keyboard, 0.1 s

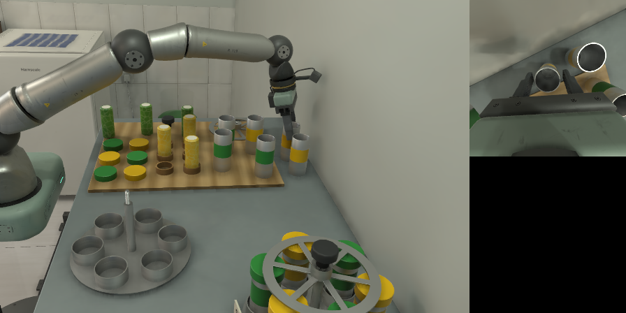R 180 476 1071, 26 97 -5, -22 0 -98, 61. Base. Camera 1414, 2 47 88, 100 -5 0

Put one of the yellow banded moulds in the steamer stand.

> x38
